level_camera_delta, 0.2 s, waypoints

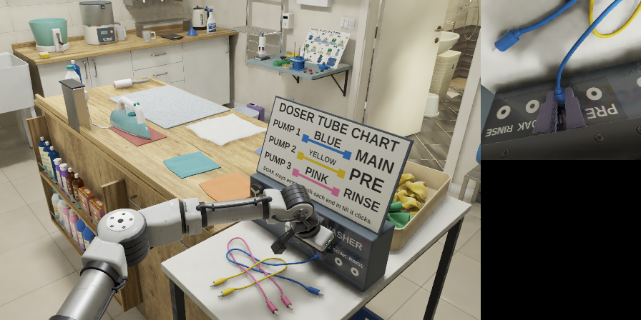R 200 676 812, 36 88 32, -66 -1 75, 13. Camera 736, 0 45 89, 100 0 0

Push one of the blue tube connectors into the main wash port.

R500501500500500500517
